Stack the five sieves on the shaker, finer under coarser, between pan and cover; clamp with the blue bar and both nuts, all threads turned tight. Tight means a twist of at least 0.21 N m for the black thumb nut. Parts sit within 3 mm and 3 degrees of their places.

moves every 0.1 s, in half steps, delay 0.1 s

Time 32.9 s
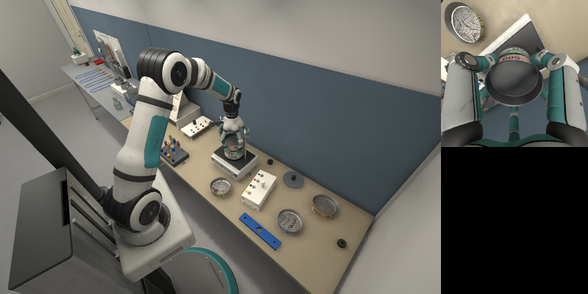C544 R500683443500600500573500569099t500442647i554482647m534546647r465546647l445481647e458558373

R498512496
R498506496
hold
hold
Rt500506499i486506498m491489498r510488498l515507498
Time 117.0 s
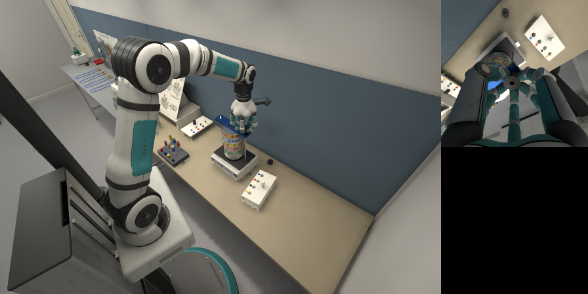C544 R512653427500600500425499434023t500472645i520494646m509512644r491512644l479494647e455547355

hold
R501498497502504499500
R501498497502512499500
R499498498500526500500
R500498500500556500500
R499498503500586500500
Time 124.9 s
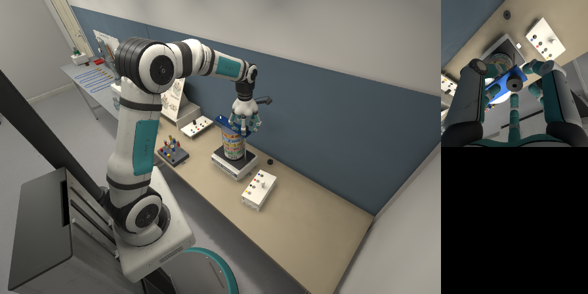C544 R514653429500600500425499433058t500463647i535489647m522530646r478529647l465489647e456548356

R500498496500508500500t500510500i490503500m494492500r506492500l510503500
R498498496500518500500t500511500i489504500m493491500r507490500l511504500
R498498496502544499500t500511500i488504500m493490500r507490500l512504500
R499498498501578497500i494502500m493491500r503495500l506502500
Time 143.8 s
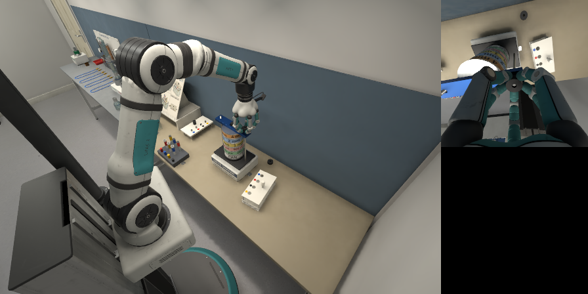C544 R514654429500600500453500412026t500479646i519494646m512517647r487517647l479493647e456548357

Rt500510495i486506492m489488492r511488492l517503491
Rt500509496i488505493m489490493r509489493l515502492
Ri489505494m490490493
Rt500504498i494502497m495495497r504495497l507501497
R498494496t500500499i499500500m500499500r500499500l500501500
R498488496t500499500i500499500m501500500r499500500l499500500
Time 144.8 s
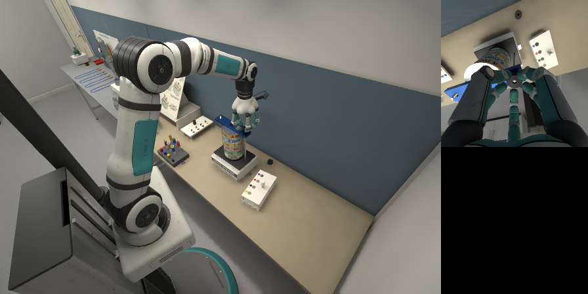C544 R514648429500600500452500412030t500478646i521493647m513518647r486518647l478493647e455547355

R544464475500478500500t500491500i509497500m505508500r495507500l492497500
R556476469500472500500t500489500i512496500m507509500r494509500l490497500
R562490468500470500500t500488500i512496500m507510500r494510500l489497500
R561506469500470500500t500488500i512496500m507510500r493510500l488496500
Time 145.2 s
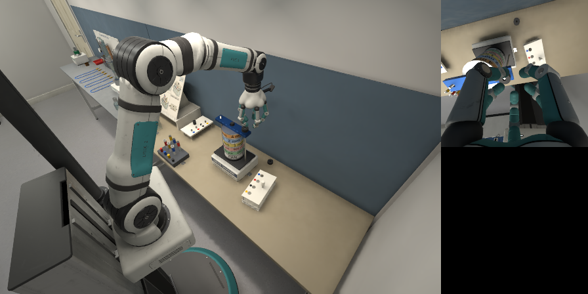C544 R524642424500600500467500405048t500468646i530490646m519526647r481525646l470490647e458548354

R556522474499470498500t500488500i512496500m507510500r493510500l488496500
R549540477499468498500t500488500i512496500m507510500r493510500l488496500
R542554481500466500500t500489500i512496500m507510500r493510500l488496500
R536564486500464500500t500489500i512496500m507510500r493510500l488496500
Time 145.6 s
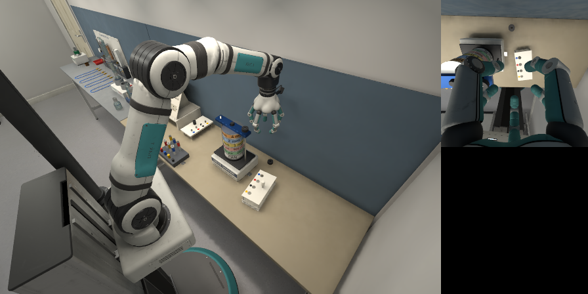C544 R535646420500600500487500401073t500455646i542486646m526536647r474535647l458486647e464550355

R530570493502464499500t500489500i512496500m507510500r493510500l488496500
R523578502502462499500t500488500i512496500m507510500r493510500l489496500
R518584509500460500500t500488500i511496500m507510500r493510500l489496500
R511588517500458500500t500491500i510497500m506508500r494508500l490497500
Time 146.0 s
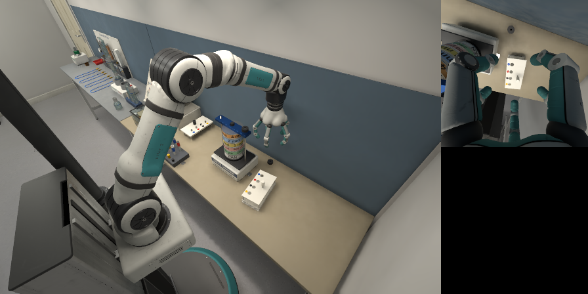C544 R542662419499600500515500401101t500441646i555482647m534547647r466547647l445482647e471556359

R504590521502456499500
R502590521502456499500
R501590520501458497500
R499588516502464499500r499501500
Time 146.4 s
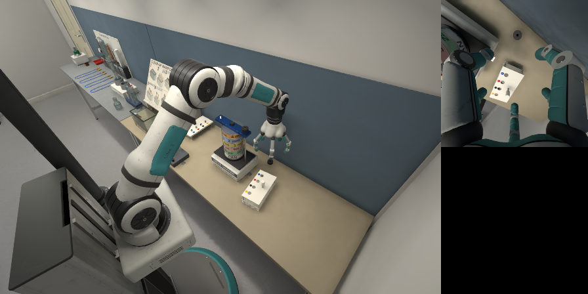C544 R544682423499600500546500411119t500432647i565479647m539554647r461554647l435479647e478566366

R499584512502472499500
R499566507502482499500
R498542501
R499520498500498500500
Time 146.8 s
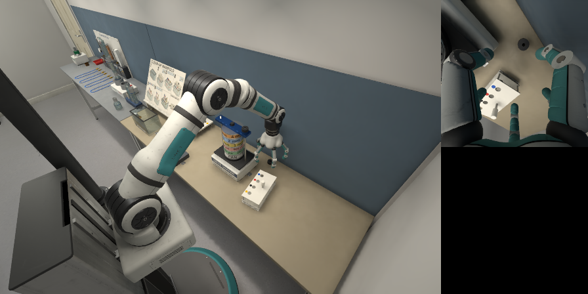C544 R544700427500600500564500423120t500432647i565479647m540555647r460555647l435479647e483576372

R500508496
hold
R499498498
R499498498
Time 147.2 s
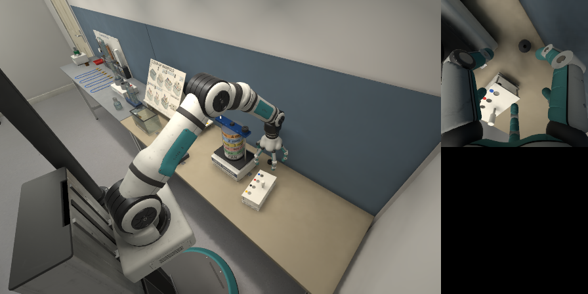C544 R544703427500600500564500424120t500432647i565479647m540555647r460555647l435479647e484577373

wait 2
R500502500
R498508505
R497520513
R498532519
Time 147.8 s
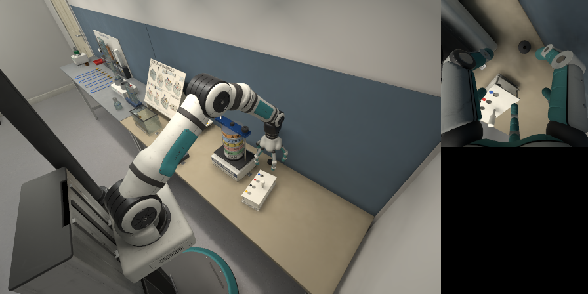C544 R544704427500600500564500423120t500432647i565479647m540555647r460555647l435479647e484578373

R500542518500502500500
R501546511
R500548504
R499548498502500499500
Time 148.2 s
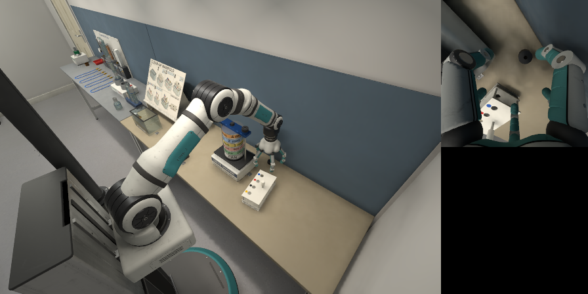C544 R544713431499600499564500423120t500432647i565479647m540555647r460555647l435479647e486586377

R499540498
R499530498
R499522498
R498516496
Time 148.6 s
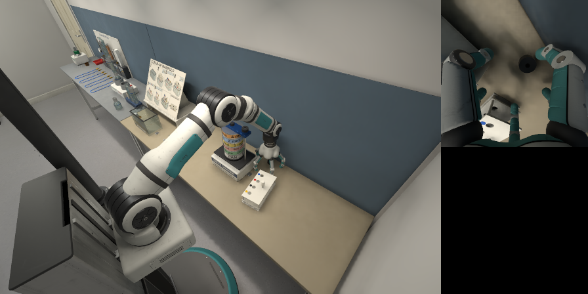C544 R544722431500600500564500423120t500432647i565479647m540555647r460555647l435479647e488592379

R498510496
hold
hold
hold
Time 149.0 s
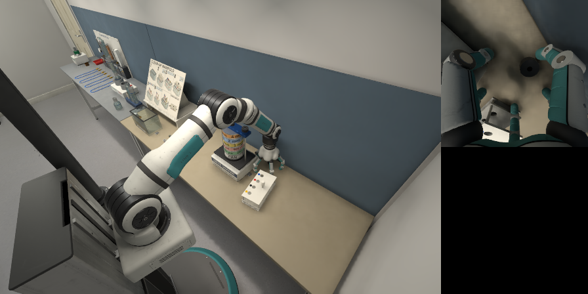C544 R544725431500600500564500423120t500432647i565479647m540555647r460555647l435479647e489593380

hold
Rt500503500i498501500m500499500r501499500l501500500
Rt500506500i495502500m497496500r503496500l504501500
Rt500509500i491503500m495493500r505493500l508503500
Rt500510500i489503500m494491500r506491500l510503500
Ri489504500m493491500r507491500l511504500
Rt500505500i489504500m493491500r507491500l511504500
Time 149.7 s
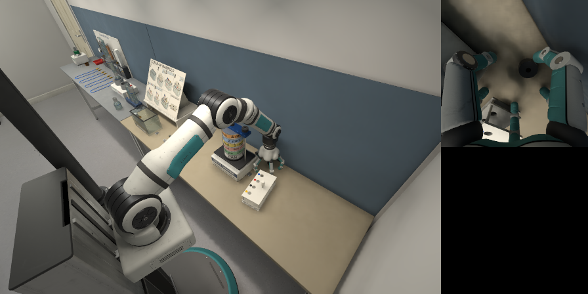C544 R544725431500600500564500423105t500441647i558481647m536549647r464549647l441481647e489593380

Rt500504500i489504500m493491500r507490500l511504500
Rt500506500i489503500m493490500r507490500l511504500
Rt500509500i488503500m493490500r507490500l511504500
Rt500511500i488503500m493490500r507490500l512504500
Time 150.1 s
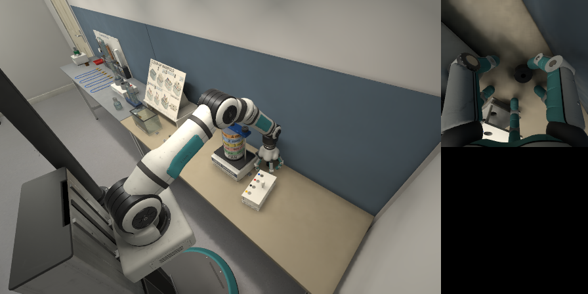C544 R544725431500600500564500423083t500447647i545486647m528539647r472538647l454485647e489593380

Rt500511500i488504500m493490500r507490500l512503500
Rt500511500i489504500m493490500r507490500l512503500
Rt500511500i489504500m493490500r507490500l512503500
Rt500511500i488504500m493490500r507490500l511504500
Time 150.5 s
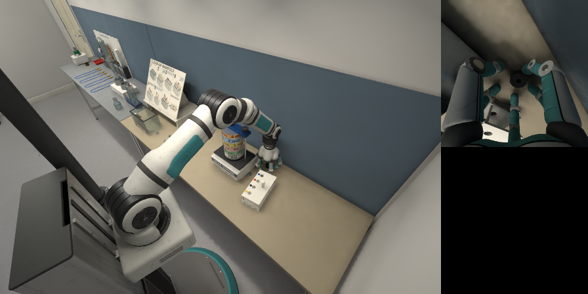C544 R544725431500600500564500423056t500460647i532489647m520527647r480527647l467489647e489593380

Rt500512500i488504499m493490499r507490499l512504499
Rt500512500i494502499m496494499r504495499l506502499
Rt500512500i494502499m496495499r504495499l506502499
Rt500500499i496502498m497497498r503497498l504502498
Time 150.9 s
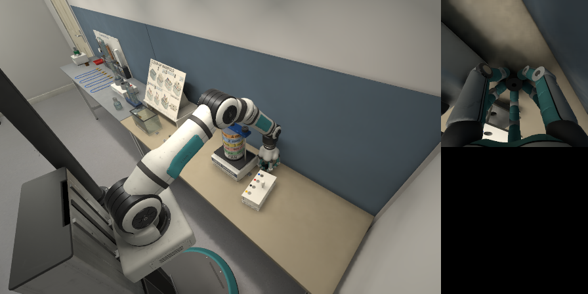C544 R544725431500600500564500423030t500474647i521493647m513517647r487518647l479493647e489593380

Rt500502497i489504495m493491495r507491495l511504495
Rt500507494i483505491m489485490r511485490l517505491
Rt500510494i482506489m488484489r512484489l519506489
Rm489486490r511486490l518507489
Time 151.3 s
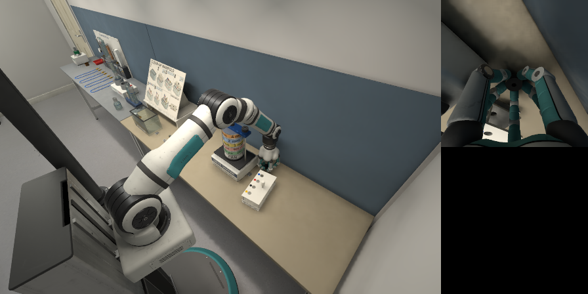C544 R544725431500600500564500423027t500476646i520493647m512516647r488516647l480493647e489593380

hold
Rt500508496
hold
R499496498
R499484498
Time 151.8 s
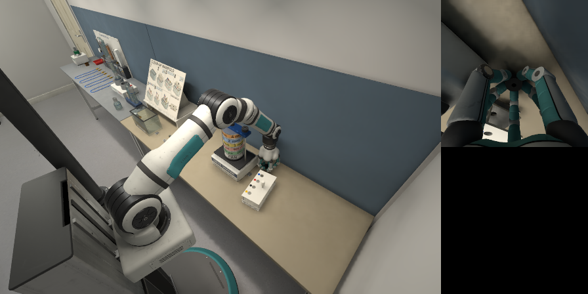C544 R544725431500600500564500423026t500477645i520493646m512515646r488516646l480493646e489593380

R499466498
R499440498
R499416498500498500500
R499400503500492500500
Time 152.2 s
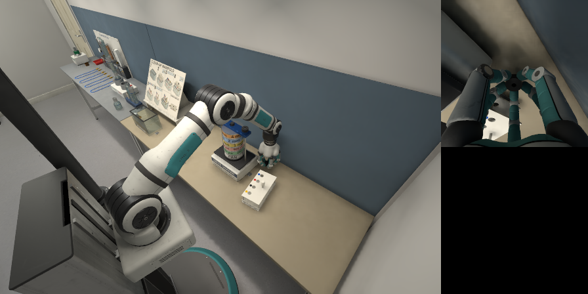C544 R544716432500600500564500423026t500477645i520493646m512515646r488516646l480493646e487589378

R496396505500478500500
R496402509500448500500
R495414512498420501500
R495428512498406501500
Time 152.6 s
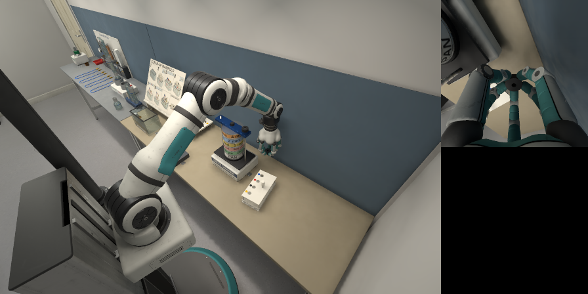C544 R543695433500600500582500443026t500477645i520493646m512515646r488516646l480493646e482577374

R495436512500400500500
R492440511501398502500
R486442512501398502500
R482444514500400500500
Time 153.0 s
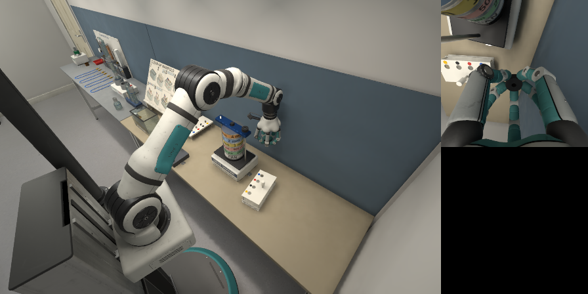C544 R542681436500600500599500514026t500477645i520493646m512515646r488516646l480493646e478571373

R478446514500400500500
R476446515500400500500
R471448515500398500500
R468452516500398500500t500507497i482505490m488486490r512487491
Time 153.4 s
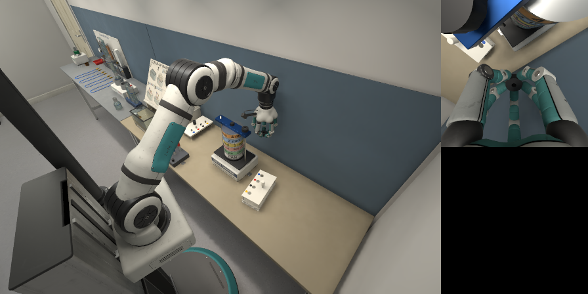C544 R537670440500600500563500577026t500477645i520493646m512515646r488516646l480493646e474567371

R465454515498400501500
R463456516498400501500
R459456516500398500500
R458460515500398500500
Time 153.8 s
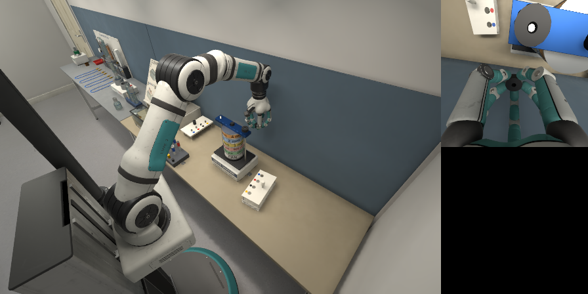C544 R528660445500600500484500599026t500476645i520493646m512515646r488516646l480493646e467561371

R455462514501400502500
R454464512501400502500
R453466513500400500500
R450468512500400500500
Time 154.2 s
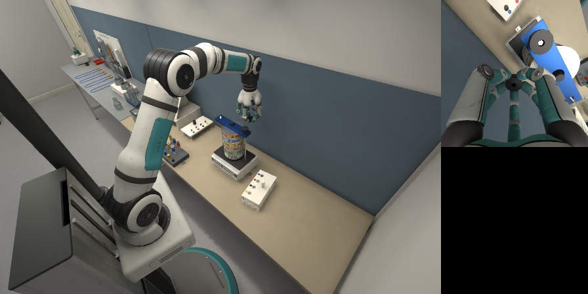C544 R520653448500600500427500569026t500476645i520493646m512515646r488516646l480493646e463558370

R447470511500400500500
R446472509501400502500
R446474508501398502500
R446478508500398500500
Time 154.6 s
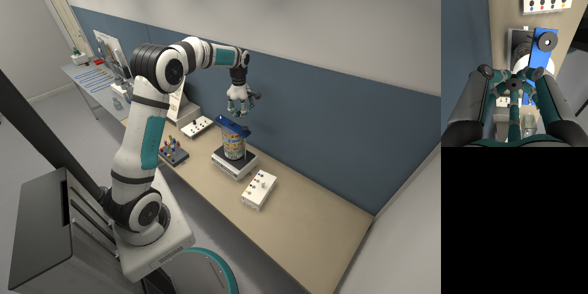C544 R509647451500600500400500501026t500476645i520493646m512515646r488516646l480493646e457555368

R443478507500400500500
R437480508500400500500
R430480509501408502500i482507490l518506490
R426482509501432502500
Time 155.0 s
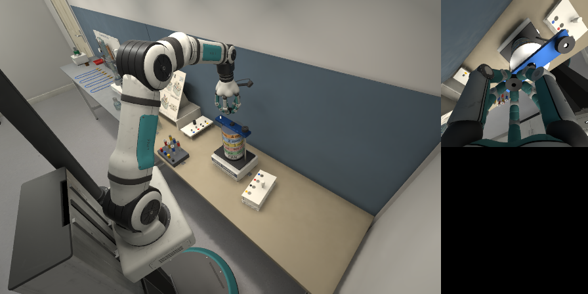C544 R496643453500600500426500433026t500476645i520493646m512515646r488516646l480493646e451551366

R432488508500460500500
R454500503500482500500
R478508500
R493506499
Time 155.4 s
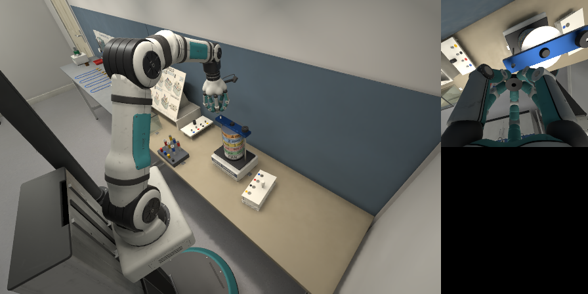C544 R484642455500600500446500416026t500476645i520493646m512515646r488516646l480492646e446549365

R496502497
hold
hold
hold
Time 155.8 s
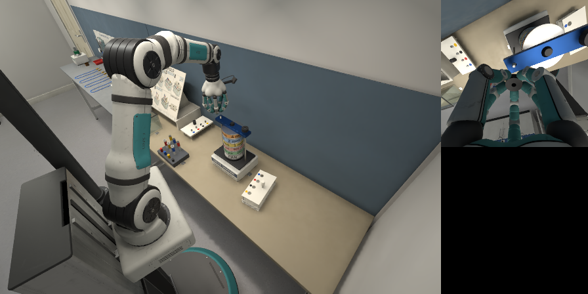C544 R483643455500600500446500416026t500476645i520493646m512515646r488516646l480492646e446549365

hold
hold
R501498497500498500500
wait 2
R505500497t500507497i481506489r511486490
